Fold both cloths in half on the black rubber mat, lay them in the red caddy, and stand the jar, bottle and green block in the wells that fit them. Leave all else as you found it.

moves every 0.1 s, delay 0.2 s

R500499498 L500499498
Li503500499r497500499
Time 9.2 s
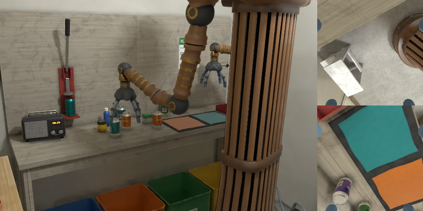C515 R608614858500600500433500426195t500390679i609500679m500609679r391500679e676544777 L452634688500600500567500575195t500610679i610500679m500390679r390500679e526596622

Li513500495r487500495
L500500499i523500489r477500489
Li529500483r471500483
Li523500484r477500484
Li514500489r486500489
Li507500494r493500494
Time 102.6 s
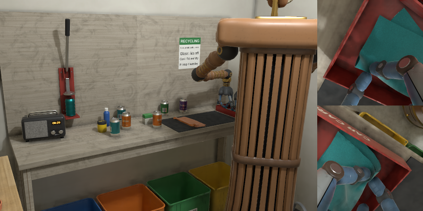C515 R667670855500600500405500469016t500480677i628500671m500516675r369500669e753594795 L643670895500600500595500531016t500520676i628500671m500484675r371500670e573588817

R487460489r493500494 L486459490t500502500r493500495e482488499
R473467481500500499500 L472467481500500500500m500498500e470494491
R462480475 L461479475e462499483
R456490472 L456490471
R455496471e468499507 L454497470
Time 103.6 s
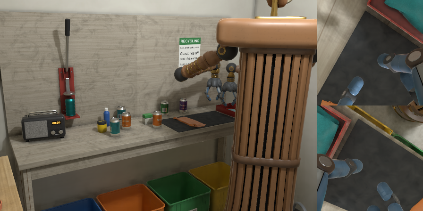C515 R634650834501600501405501469042t500469679i646500658m500531679r354500657e731588803 L610650874501600502595499531042t500531679i645500658m500469679r354500657e536589795

R457497471501500500500 L454497470e471501464
R457497471 L455498470499500500500e472501461
R457497471 L455498470e474499461
R457497471 L455497470e476498460
R457496471 L455497471499500500500e478497459
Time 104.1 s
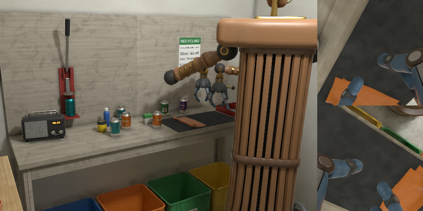C515 R610649819502600501405502470042t500469679i646500658m500531679r354500657e709587802 L585649858501600502595498531042t500531679i645500658m500469679r354500657e518589772

R457496471 L456497471e480496459
R457497471501501500500 L456497470e482496458
R458498471 L456497470500500500500e484495457
R458501471501499501500 L456501471500501500500e487496457
R459507472501498501500 L457508472500501500500e491498458
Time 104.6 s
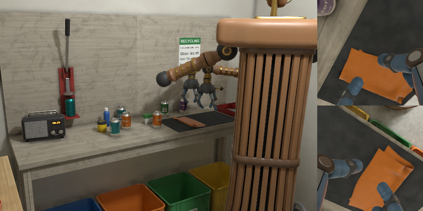C515 R585648804503600501405503471042t500469679i646500658m500531679r354500657e685584797 L559648842502600502595498530042t500531679i645500658m500469679r354500657e507587747

R464521475500496500500 L463520475500502500500e496503462
R470532479500493500500 L470531479500503500500e501508468
R479536484501493500500 L479536484500503500500e504511476
R487533489501494501500 L486532488500502500500e505510483
R495520494501496501500 L493519493500501500500e503506492
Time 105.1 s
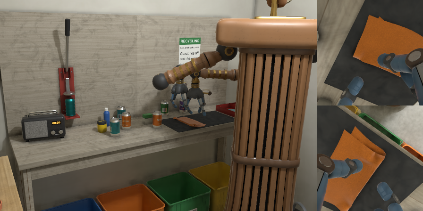C515 R565658791505600502407505463042t500469679i646500658m500531679r354500657e665584787 L538659829503600502596497526042t500531679i645500658m500469679r354500657e505590727

hold
R502500500
hold
R502501499 L501500499
R503510501500498501500 L500510500
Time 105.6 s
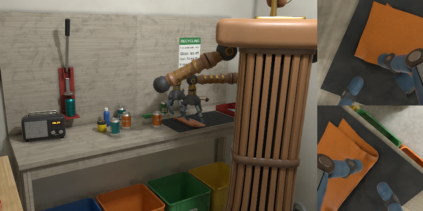C515 R562666789504600503409505459042t500469679i646500658m500531679r354500657e663586785 L536666827503600502597496525042t500531679i645500658m500469679r354500657e506591725

R505520503500497501500 L501519500501500500500
R505523502500498500500 L502521500
R503519501 L502518500
R502515499500499501500 L501515499e502503503
R502512499 L501511499e501502502
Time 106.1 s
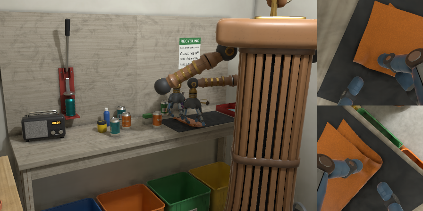C515 R563674790504600502410504456042t500469679i646500658m500531679r354500657e664590783 L536674828504600503597496525042t500531679i645500658m500469679r354500657e509596724

R501506499 L501506498
hold
hold
hold
R502500500t500505500m500495500 L502500500t500494500m500506500
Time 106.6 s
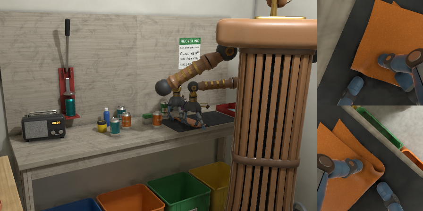C515 R563678790503600502410503456041t500469679i646500658m500530679r354500657e665591782 L536678827503600503597496525042t500531679i645500658m500469679r354500657e509596724

R503501500t500511500m500490500 L503500500t500489500m500511500
R505501500t500512500m500488500 L504501500t500488500m500512500
R505502501t500508500 L505501500t500497499m500504499
R505502501t500504498i499500501m500494497r501500502 L505501500t500496498i498500502m500508497r502500502
R505502500t500508496i494500505m499487494r504500503 L504501500t500491496i495500505m500514493r506500505
R505502500t500512494i492500506m500481490r508500506 L504500500t500487494i492500506m500519491r507500506
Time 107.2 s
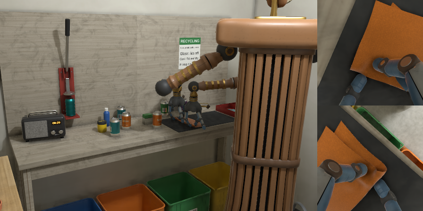C515 R564678791502600502410503456020t500481679i646500658m501521679r354500657e666592783 L537678828503600503597496525023t500520678i645500658m500478679r354500657e509597725

R504500500i492500506m500484492r508500506 L504499500i492500506r508500506
R504500500i492500506r508500506 L504498500i492500506m501508496r508500506
R504499500i492500505r508500506 L503498499t500496498i492500505r508500506
R503499500i492500505r508500505 L502499499i492500505r508500505
Rt500505497i492500505m500492496r508500505 Li492500505r508500505
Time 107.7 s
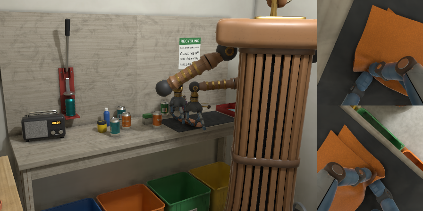C515 R566679791503600502410503456001t500489675i636500665m500510674r364500665e668592784 L539679829503600503597496525000t500511674i636500666m500492673r364500666e510598726

Ri493500504r508500505 Li492500505r508500505
Ri493500504r507500504 L501499499t500495498i492500505r508500505
R501498499i493500504r507500504 L501497499i491500505r509500505
R503491500t500506497i494500503r507500504 L502490500499501501500i492500504m500507496
R504482501499500501500i495500503r506500503e502491507 L503483502i494500503
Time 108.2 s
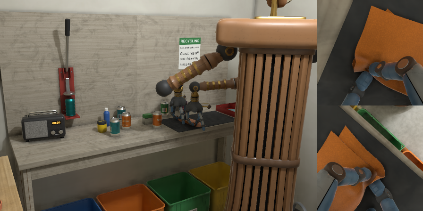C515 R566679792503600502410503456001t500489675i624500672m500509674r376500672e668592784 L539679829503600503597496525000t500511675i623500673m500491673r376500673e510598726

R504478502i495500503r506500503 L504479504499500501500t500495497r503500501
R504478503499501501500i496500503m500492495 L505479503498500502500i498500501r503500501
R503479501499501501500m500491495 L504479503r503500501
R503480501499500501500i498500501 L503481503499500501500e495490512
R503488501 L502487501499500501500
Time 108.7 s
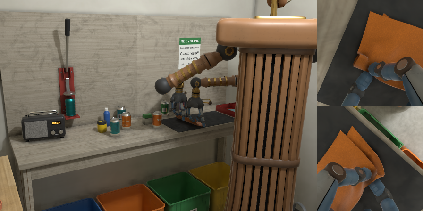C515 R568670793501600501410501456001t500489676i617500677m500510674r384500676e672589788 L541670830501600501597499524000t500510675i616500677m499491673r383500677e508594731

hold
R501499498
Rt500507496
hold
L501499499
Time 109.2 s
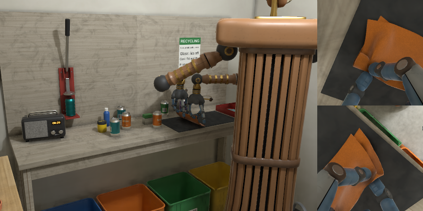C515 R568665794500600500410500456001t500489676i615500677m500509674r384500677e673588789 L541665831500600500597500524000t500510675i616500677m499491673r384500677e507591733

hold
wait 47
R505485502500502500500 L505484502500499500500
R509470505500504500500 L509469505500498500500
R512461508500504500500 L512461507501497501500e496489515
R515459509499504500500 L514460508501496500500e496487518
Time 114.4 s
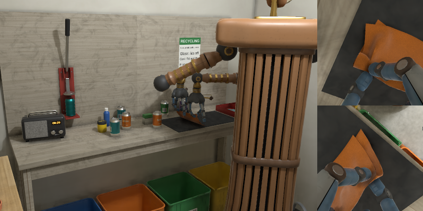C515 R569661794500600500409500458001t500489676i615500677m500509674r384500677e673588790 L542661832500600500597500525000t500510675i616500677m499491673r384500677e507591734

R518460511499505500500 L518460511500496500500e497486525
R523463514500505500500e516486515 L523463514500497500500e500488531
R530470519500504500500e523489515 L531470519500498500500e505492538
R537479522499503499500e529495514 L539479523e510495544
R543488525499502499500e534500512 L544488526e514497547
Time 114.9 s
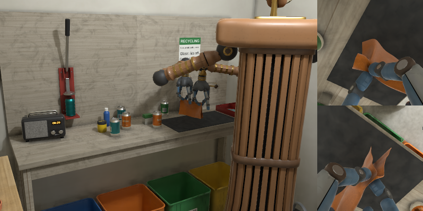C515 R581639803499600501406499467001t500489676i615500677m500509674r384500677e686581799 L554639840500600501595500532000t500510675i616500677m499491673r384500677e506584749

R545495527e537502510 L546495527500501500500e518499547
R545498527500501499500e537503508 L546498527e521500546
R545499526500502499500e537503506 L546498527500501500500e523500545
R545499525e537502505 L546498527501502500500e526499544
R545499526e536501503 L547498526e527498542
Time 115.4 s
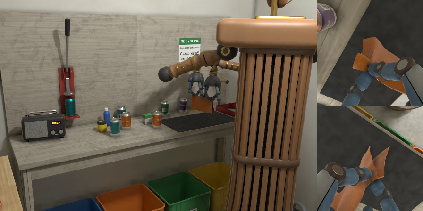C515 R605636818499600500405499470001t500489676i615500677m500509674r384500677e708583805 L578636856500600499595501531000t500510675i616500677m499491673r384500677e516582775

R545498526500501500500e536498503 L547498526501501500500e529498541
R545498526500502500500e538485507 L546498527e532497540
R545498526e537483506 L546498527501501500500e533496538
R545498527500501499500e534491502 L546498527501502499500e535494537
R545499526e532497498 L546498527e537494535
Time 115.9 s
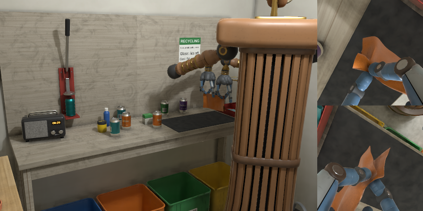C515 R630636833499600500404499471001t500489676i615500677m500509674r384500677e730579807 L604636871499600499596501529000t500510675i616500677m499491673r384500677e533580797

R545498526500501500500e531497497 L546498527e539493533
R545498526500502500500e530496496 L547498526502501500500e541492532
R545498526 L547498526e543491530
R545498526500501499500 L546498527501501500500e546490528
R544498526500501499500 L546498527501502500500e548490526
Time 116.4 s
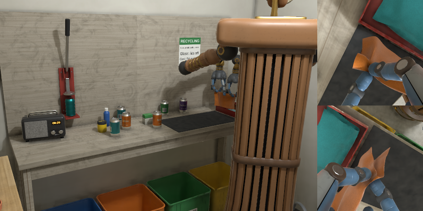C515 R652636846499600500404499473001t500489676i615500677m500509674r384500677e746578805 L627636885500600499596501527000t500510675i616500677m499491673r384500677e550577812

R544498526500501500500 L546497527e549489523
R545498525500502500500 L546498527502501499500e551488521
R545499525 L545499527502501499500e554487519
R542502524501501499500 L543501526e556488515
R534511519 L534511520502501500500e550495510
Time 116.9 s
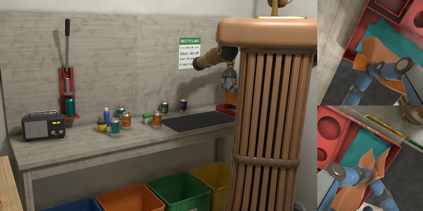C515 R679635863500600499403499476001t500489676i615500677m500509674r384500677e762575801 L655635903500600499597500524000t500510675i616500677m499491673r384500677e582569828

R523522513501501500500 L523522513e538502504
R511529506 L510529506
R501529500 L500530501
R494529496 L493530496
R490527493501499499500 L489528494
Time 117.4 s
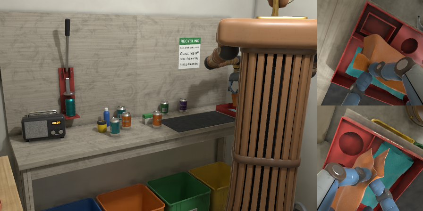C515 R690647870499600499403499477001t500489676i615500677m500509674r384500677e766579798 L667647909499600500597501524000t500510675i616500677m499491673r384500677e598571830

R486524490 L485524490500499499500
R482521488500499500500 L482521488e485513493
R480520487500498500500 L480519487501499500500e483511494
R480519487 L479518487501498500500
R481516487501499500500 L480516487500498500500
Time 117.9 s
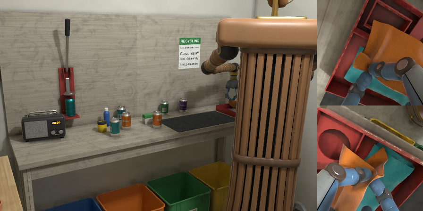C515 R682661865500600499403500475001t500489676i615500677m500509674r384500677e760586797 L658661905500600501597500525000t500510675i616500677m499491673r384500677e589579826

R481514487501498501500e487514497 L481514487499498500500
R482511488500497501500 L482511487499498500500
R482509487 L482509487500498500500
R483506488500498500500 L482507489500498500500
R485505490500498500500 L485505490499498500500
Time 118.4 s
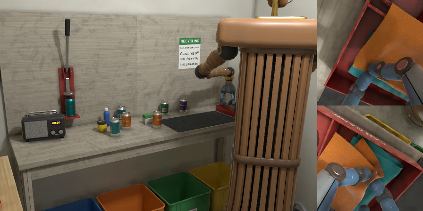C515 R672668859500600499404500471001t500489676i615500677m500509674r384500677e755592796 L649668899500600500596500528000t500510675i616500677m499491673r384500677e580585821

R491503493 L492502493
L498500497500499501500
hold
hold
hold
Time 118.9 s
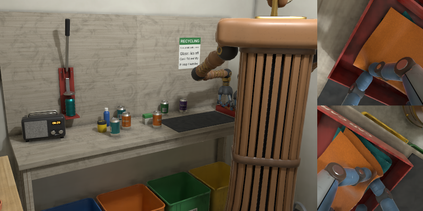C515 R667670856500600499405500470001t500489676i615500677m500509674r384500677e752593796 L643670896500600500595500531000t500510675i616500677m499491673r384500677e574588818

hold
hold
hold
hold
hold
